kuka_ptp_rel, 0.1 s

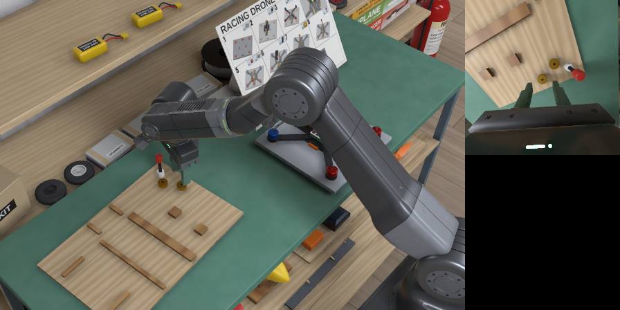R joints -17 56 61 0 62 -59, 680 121 924, 0 0 -100, 97 -25 0, 41. Torso joints 497. Base. Camera -73 733 2004, 47 -50 -73, -72 -70 1

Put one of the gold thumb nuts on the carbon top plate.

PTP_REL {A1 0.00, A2 0.81, A3 0.22, A4 0.00, A5 -1.04, A6 0.01}
GRIP(34.7)
